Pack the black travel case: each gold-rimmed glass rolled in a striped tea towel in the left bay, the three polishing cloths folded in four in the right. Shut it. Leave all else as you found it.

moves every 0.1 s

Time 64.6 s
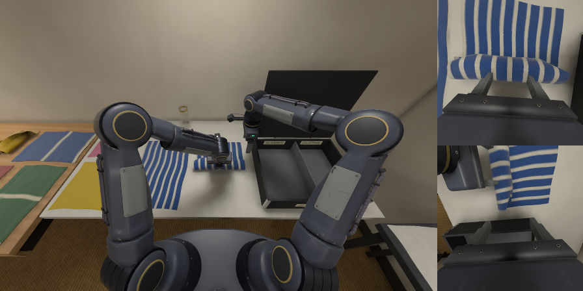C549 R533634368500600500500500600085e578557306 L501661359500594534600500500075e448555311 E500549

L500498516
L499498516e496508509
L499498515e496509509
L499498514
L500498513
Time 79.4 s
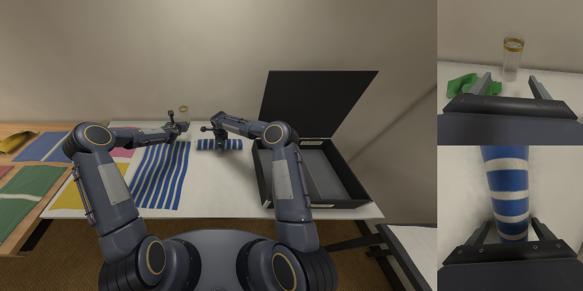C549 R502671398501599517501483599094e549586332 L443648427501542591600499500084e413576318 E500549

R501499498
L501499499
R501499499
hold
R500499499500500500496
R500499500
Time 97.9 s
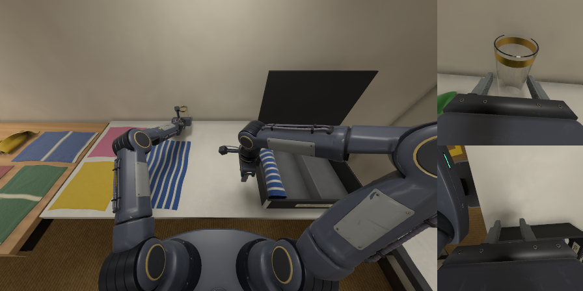C549 R525637328500600500501500600041e579544283 L444659452500542591600500500075e428594333 E500549

hold
L500499499500500500497
hold
L500499499500500500497
L500499499
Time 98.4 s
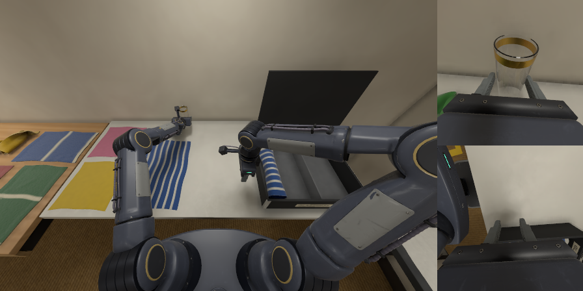C549 R525637328500600500501500600041e579544283 L444659452501543590600500499066e428594333 E500549

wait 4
L499499498
hold
hold
hold
L501499499501500500497
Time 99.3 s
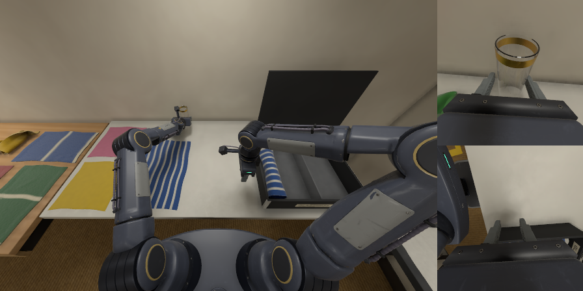C549 R525637328500600500501500600041e579544283 L444659452500542591600500500066e428594333 E500549

hold
L500500499500500500500
hold
hold
L500499498500500500497
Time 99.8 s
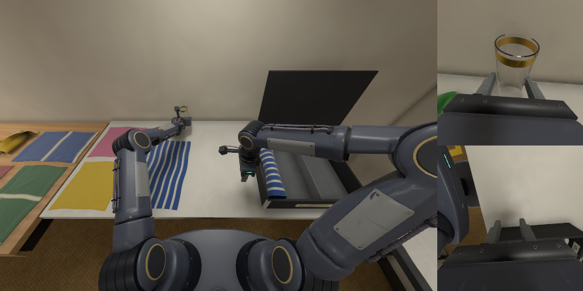C549 R525637328500600500501500600041e579544283 L444659452500542591600500500063e427595333 E500549

hold
L500498499500500500497
hold
L500499499500500500497
hold
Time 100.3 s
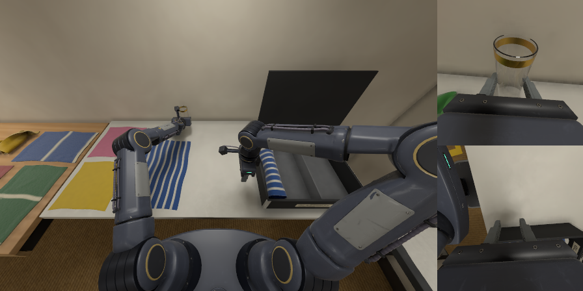C549 R525637328500600500501500600041e579544283 L444659452501543591600500500053e427594333 E500549

L500499499500500500497
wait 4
L500496498
L500492497
L500485493
L500480487
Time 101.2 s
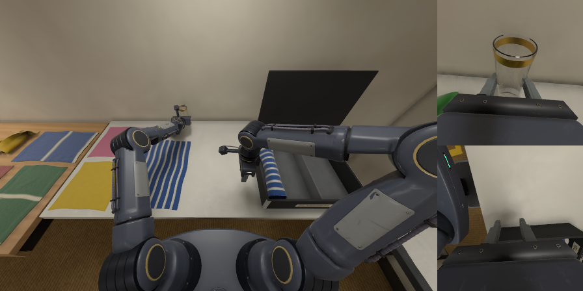C549 R525637328500600500501500600041e579544283 L444657451501543590600500499053e427591331 E500549

L499477476
L500477466
L500478460e481469477
L500481459499499499500
L497488462496496496500
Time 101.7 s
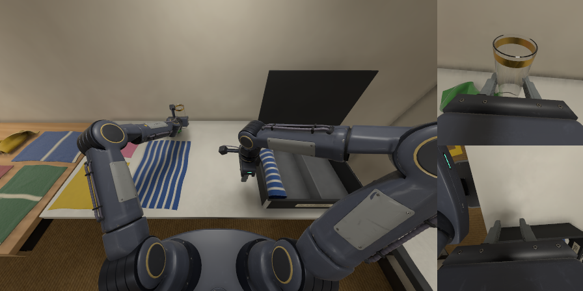C549 R525636328500600500501500600041e579544283 L444645434500543590600499500053e418576321 E500549

L495494467494494494500
L495500473492492492500
L494503476491491491500
L494504478491490490500
L493505477490490490500e514482492
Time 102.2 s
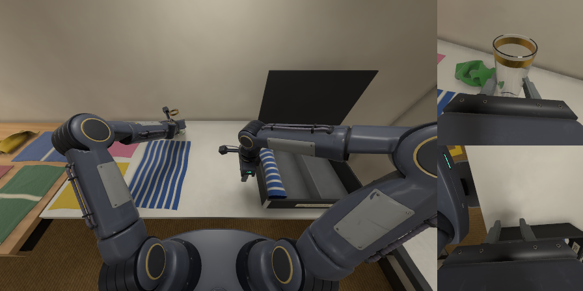C549 R525636328500600500501500600041e579544283 L441644421495554584598488514053e419565313 E500549

L493505477490490490500e515482491
L494505478490491491500
R500500499 L493505477490490491500
L494504476490490490500
L494505476490490490500
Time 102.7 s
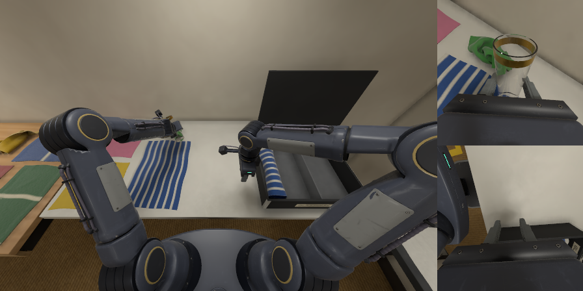C549 R525637328500600500501500600041e579544283 L437648408492571570589474537053e423557308 E500549

L494505477491491490500
L494505477491491491500
L495504477490490491500
L496504477490490490500
L495504477491491490500
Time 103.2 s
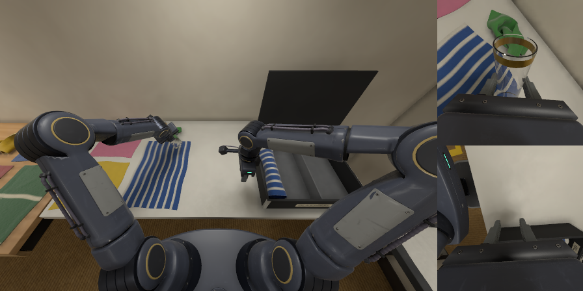C549 R525637328500600500501500600041e579544283 L434651396495583555576468557053e416556303 E500549

L494504476490491490500
L495504476490490490500
L495504477490490491500
L495503477491491491500
L496503477491491490500
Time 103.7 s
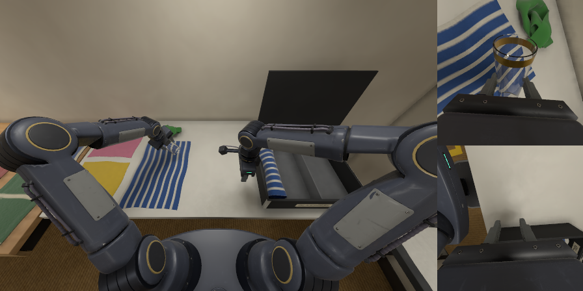C549 R525637328500600500501500600041e579544283 L431653384502592539559467574053e410556298 E500549

L496503476490490490500
L496503477490491491500
L495503477490490490500
L496502477491490490500
L496502477491491491500e488504492
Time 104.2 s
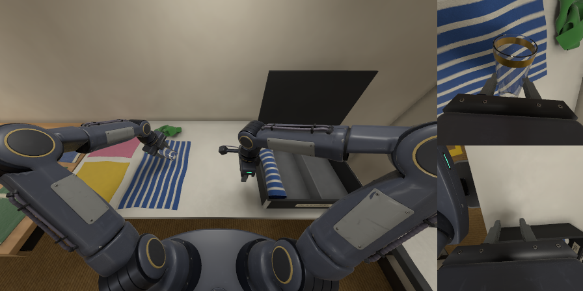C549 R525637328500600500501500600041e580544283 L428655372514596523538473589053e405557294 E500549

L496503477490491491500
L496503478490491490500
L496502478490490490500
L496502477491490490500
L497502477491491490500
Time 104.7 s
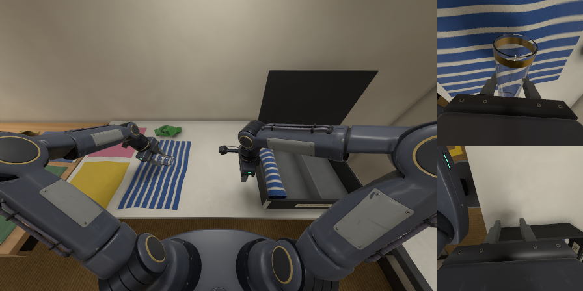C549 R525637328500600500501500600041e580544283 L426657361528595510517485597053e400558290 E500549

L497502477490491491500
L497503479491491492500
L497505481492492492500
L498508486494494494500
L498512492496497496500
